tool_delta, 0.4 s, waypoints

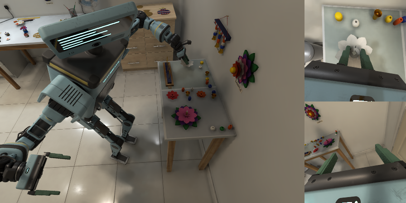R -371 622 164, 94 34 0, -4 9 -100, 110. L 235 813 1045, 54 84 -12, -21 -1 -98, 29. Base. Camera 881, -4 78 62, 100 5 0

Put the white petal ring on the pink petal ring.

R500500500 L517645497487500521497 B500500500
